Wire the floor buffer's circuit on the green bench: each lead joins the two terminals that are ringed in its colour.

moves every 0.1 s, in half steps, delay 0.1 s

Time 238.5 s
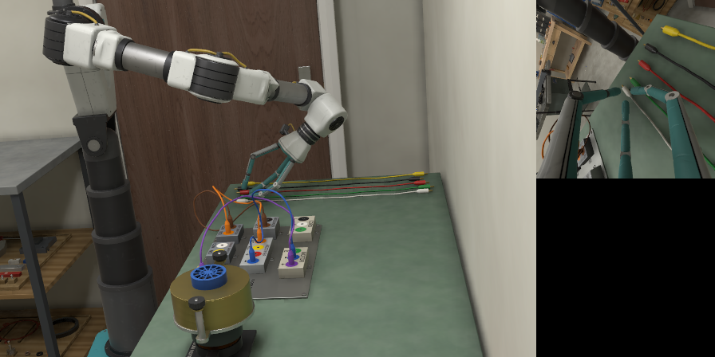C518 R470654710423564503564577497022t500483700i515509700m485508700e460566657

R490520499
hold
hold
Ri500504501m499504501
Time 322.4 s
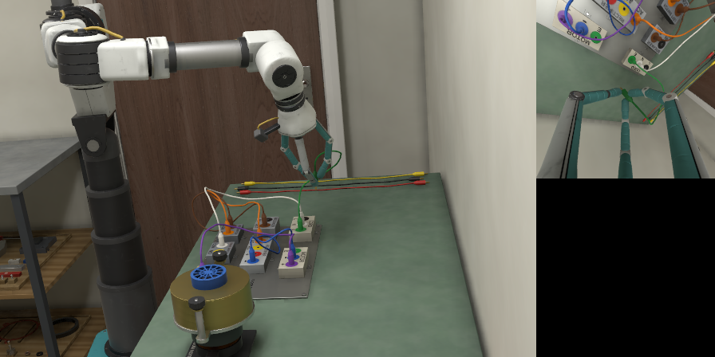C518 R513619626516591537506461592013t500485699i509507699m489505698e406540600

R567494578469456501500
R564496578467456500500
R564494578467456497500
R563494577469456496500
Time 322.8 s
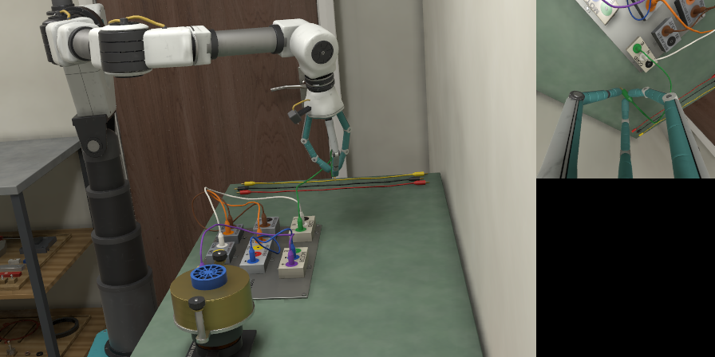C518 R524619637507597523482478596013t500485699i509507699m489505698e425538609

R563496577469454493500
R560496574470454491500
R558496575470454488500e568494560
R557496574470454486500e559494557
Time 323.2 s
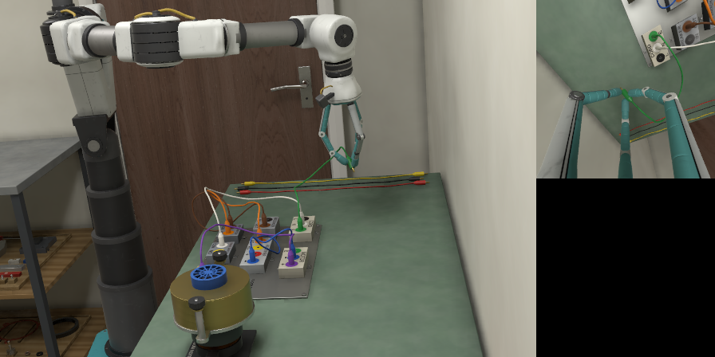C518 R534619649506600507457496590013t500485699i509507699m489505698e439537620

R557496574471454484500e552492556
R554498574472454483500
R555498573474454481500
R555498573474452478500
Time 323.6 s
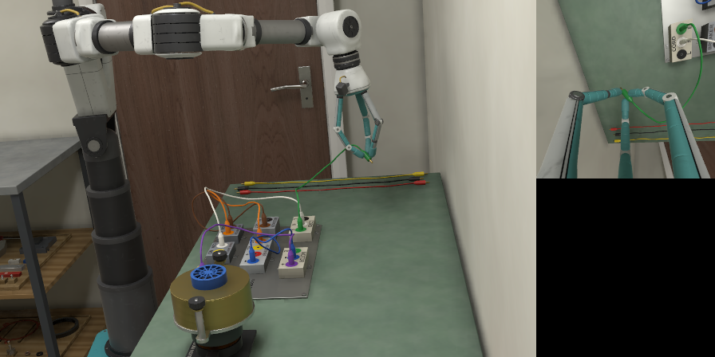C518 R545619660515599493435515575013t500485699i509507699m489505698e448536629

R555500573476452475500
R555500573479452475500
R555500573482454475500
R555500573483454474500
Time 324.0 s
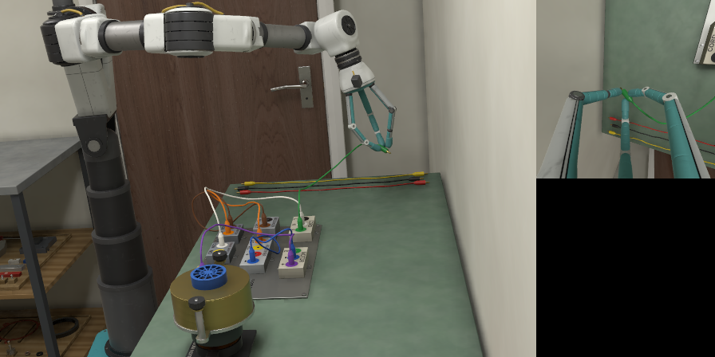C518 R556619671531594487421533551013t500485699i509507699m489505698e453537636

R557500571485454472500
R557500571486454471500e515514522
R558504570489454471500
R558514570492456471500
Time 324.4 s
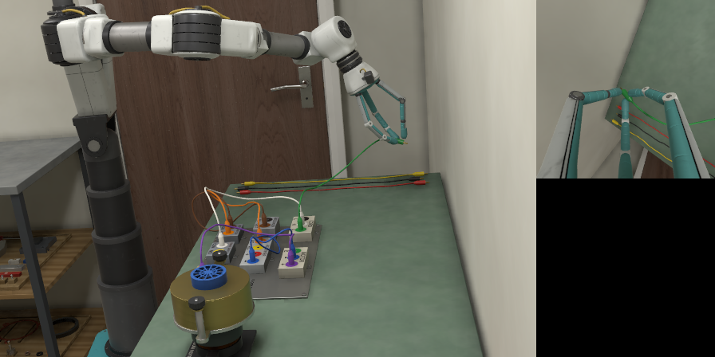C518 R567619683548587489417549525013t500485699i509507699m489505698e456539640

R552536562495456470500
R543560551495458470500
R527586533496458472500
R512600516499460472500
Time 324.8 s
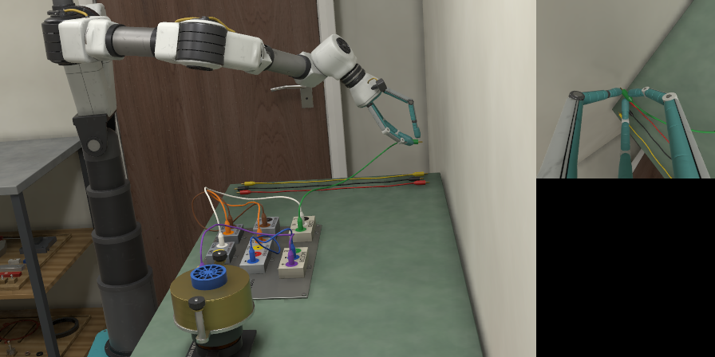C518 R577625694563578499422563503013t500485699i509506699m489505698e458545643

R500612503500460473500
R494616497502464474500
R493610496502470480500
R494600500502478486500
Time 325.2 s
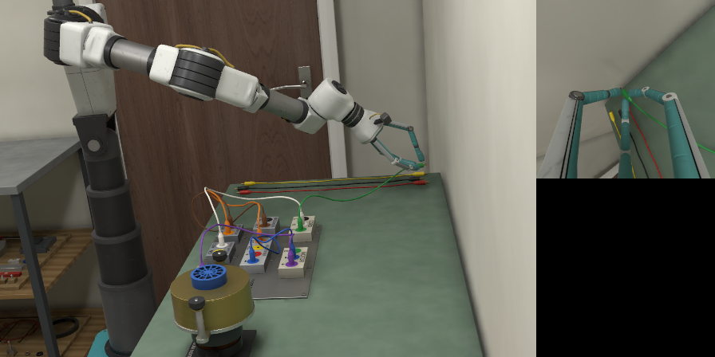C518 R579643696572568514434574487013t500485699i509506699m489505698e454560640

R494578500
R496556502
R496530502
hold
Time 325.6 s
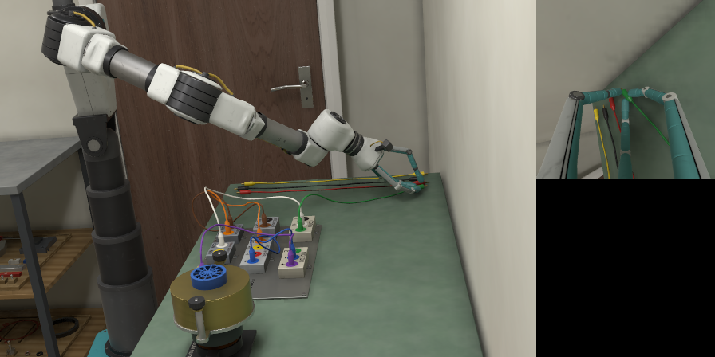C518 R578657696574564520438576482013t500485699i509506699m489505698e450572642

hold
hold
R499498501
Ri494499498m507500498
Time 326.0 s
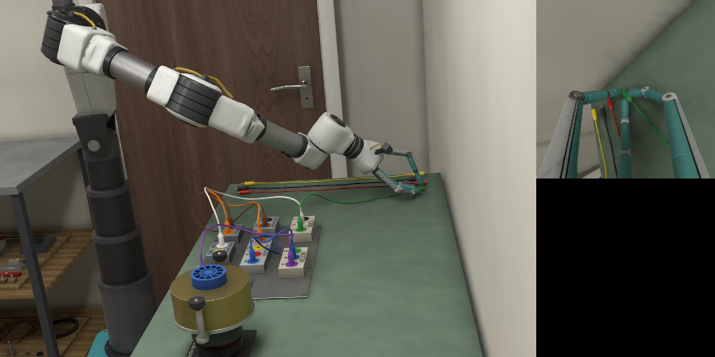C518 R578657696574564520438577483012t500485699i509506699m489505698e450574642

Ri498500499m502500499
Ri501500500m499500500
Rt500498500i501501500m499501500
Ri501501500m499502500
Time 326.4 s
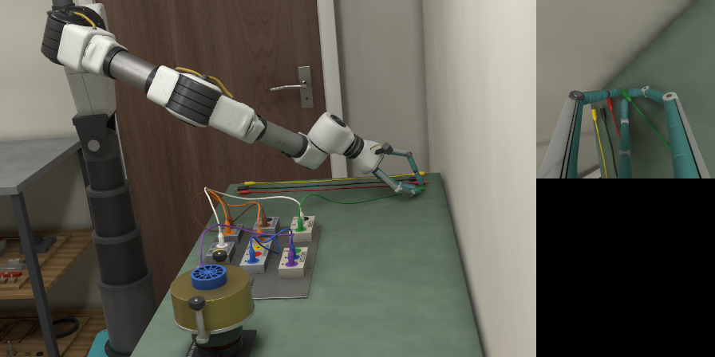C518 R578657696574564520438577483014t500485699i510506699m488504698e450574643

R499494501
R497490500
R487480493i501502500
R478470485i501501500
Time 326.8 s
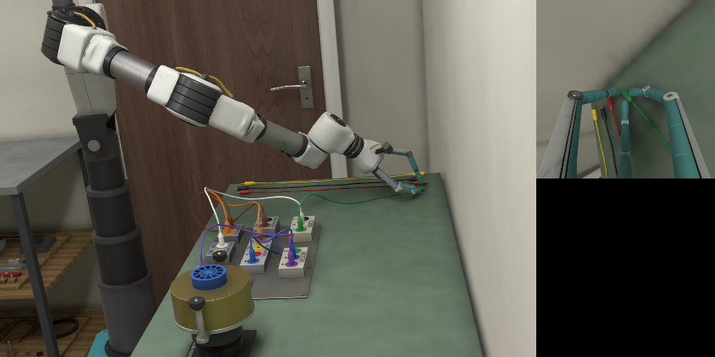C518 R578657696574564520438577483017t500483699i511507698m487506698e450574642

R471460479i502501500m499500500
R471458479i502501501m499501501
R477468484i502501501m499502501
Ri502501501m499502501
